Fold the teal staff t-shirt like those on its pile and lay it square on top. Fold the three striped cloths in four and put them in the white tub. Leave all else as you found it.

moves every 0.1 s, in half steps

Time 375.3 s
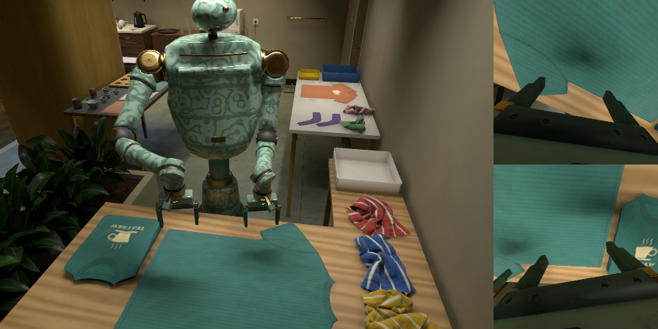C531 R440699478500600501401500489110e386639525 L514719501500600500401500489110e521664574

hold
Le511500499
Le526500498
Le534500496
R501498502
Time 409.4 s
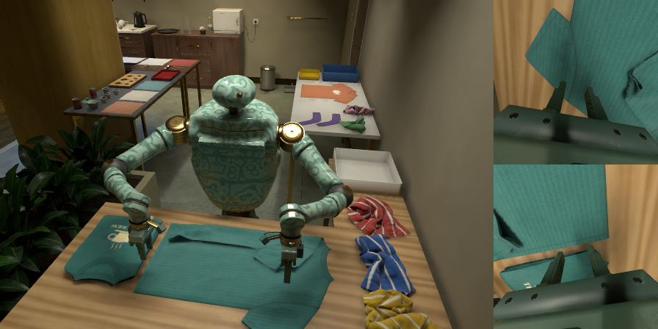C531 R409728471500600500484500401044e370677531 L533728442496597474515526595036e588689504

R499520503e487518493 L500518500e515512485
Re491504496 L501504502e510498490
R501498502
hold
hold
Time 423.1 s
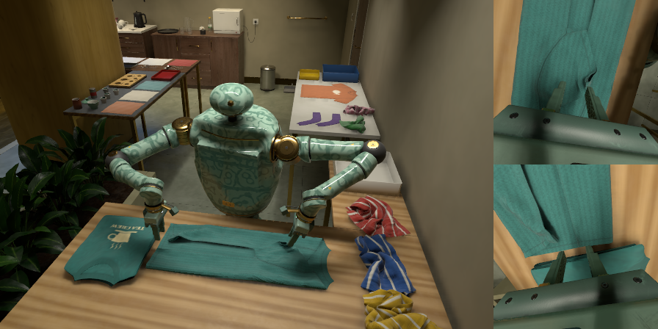C531 R415729498500600500484500401038e366678552 L541729488471595508517497598038e616651521

R507438483 L490438417491500471500
R506442486 L490442422492498472500
R504464491 L493464449493498483500
R503486496500500500503 L496486480496500493503
L499498498
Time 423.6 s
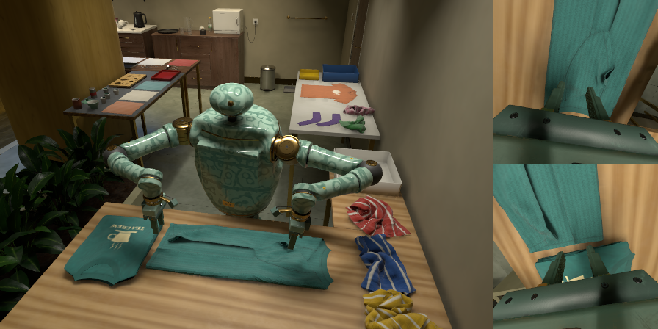C531 R416719495500600500484500401041e367670548 L539719475486599504517499599041e611665508

hold
hold
hold
hold
L501498502
R500490500e501482502 L501490502e501492502
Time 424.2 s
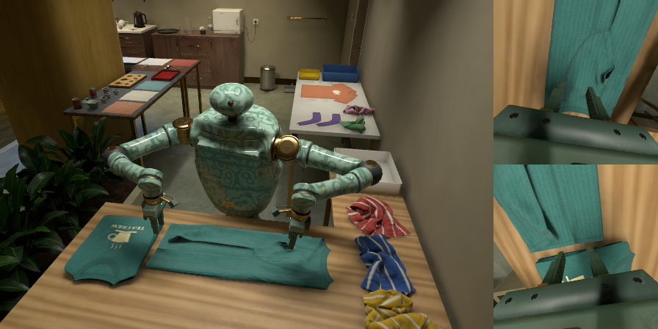C531 R416719495500600500484500401041e367670548 L539719475487599503517499599041e610665508

R501474502498500501500e503456505 L501474502e499482503
R499456503e505436509 L501458502e499472503
R499446503e506430508 L501448502e499468503
R501446502e508434507 L498448501e499470503
R500452500e508440507 L498452501e499470503
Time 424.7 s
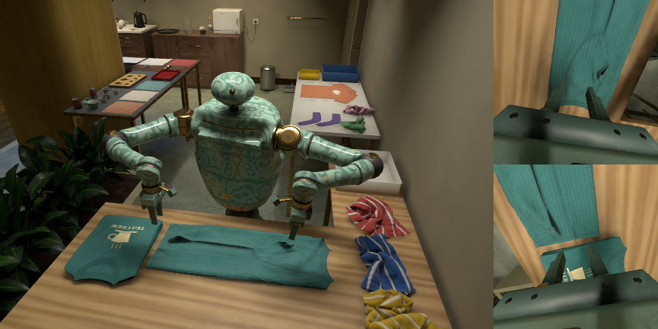C531 R416706495500600499484499401041e368655550 L539707475486599503517499599041e610658508

R500458500e508448507 L501458502e499470503
R500460500e507452505 L500460500e499470503
R500464500e507456505 L500462500e499472503
R500464500e507456505 L500464500e498472501
R500470500e507460505 L500470500e498472501
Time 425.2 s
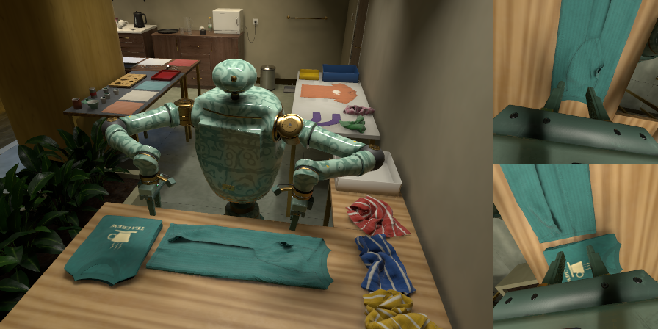C531 R416696495500600499484499401041e370641552 L539696475487599503516499599041e610650509

R501486502502500499500e506472503 L500484500e498478501
hold
hold
hold
L500498500
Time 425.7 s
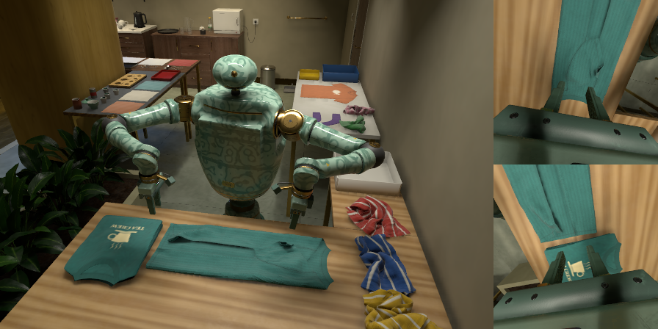C531 R416696495500600500484500401041e371638552 L539695475487599503517499599041e609647509

hold
B500497504
B499491513
B498483526
B497475538
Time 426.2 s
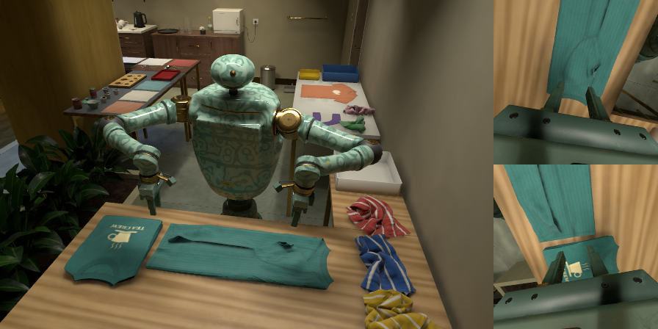C531 R417696494500600500489500401041e369638549 L541696480486599503511499599041e609647515

B497467548
B497460558
B497455566
B496452572
B496450575
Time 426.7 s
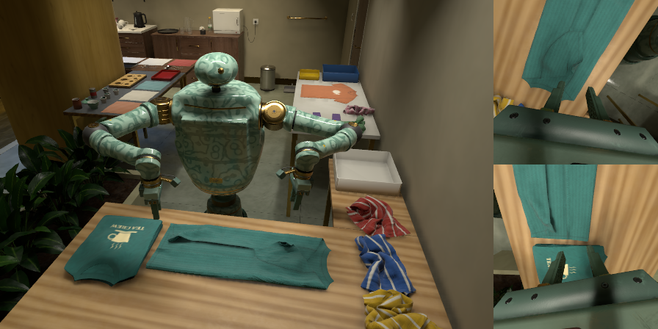C531 R420696487500600500513500401041e361638531 L544695504486599499487499599041e603647552

R500498500 B497448577
B497447578
B497449574
B496452570
B497457564
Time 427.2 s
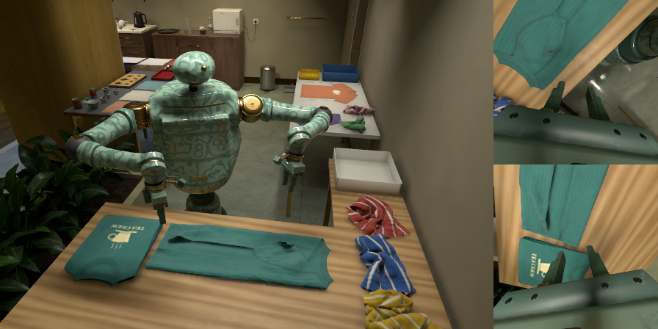C531 R425695481500600500539500408041e357638506 L540695531487599495461499592041e583647594

B497462558
B497469547
B497476536
B498484524
B499492512
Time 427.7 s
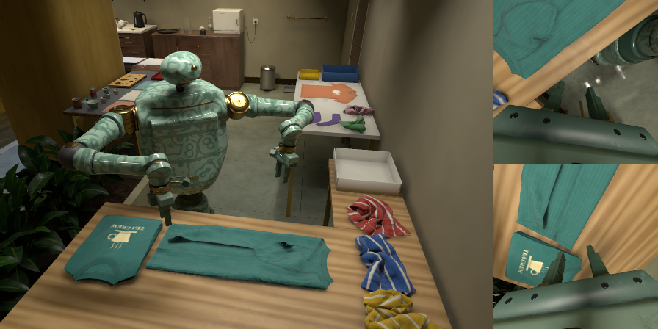C531 R429695478500600500552500415041e358638492 L535695544488599494448499585041e567647615

hold
hold
hold
hold
R494508501500494500500 L475504484499516498500
